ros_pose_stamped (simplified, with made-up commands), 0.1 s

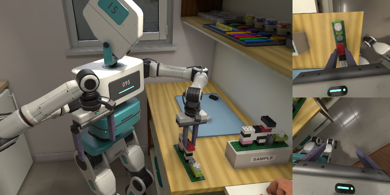R 278 -290 262, 0 0 -100, 0 -100 0, 128. L 442 101 109, -1 0 -100, -62 -79 0, 30. Base. Camera 822 -655 775, -58 68 -45, 77 64 -2
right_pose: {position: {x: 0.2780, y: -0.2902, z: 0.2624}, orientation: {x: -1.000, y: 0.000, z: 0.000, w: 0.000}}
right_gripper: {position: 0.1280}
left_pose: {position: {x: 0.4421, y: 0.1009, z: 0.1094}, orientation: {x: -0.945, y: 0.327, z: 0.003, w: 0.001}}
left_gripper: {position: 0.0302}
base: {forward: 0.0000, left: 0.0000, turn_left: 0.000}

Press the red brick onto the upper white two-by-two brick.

left_pose: {position: {x: 0.4418, y: 0.1012, z: 0.1085}, orientation: {x: -0.945, y: 0.327, z: 0.003, w: 0.001}}
left_gripper: {position: 0.0202}
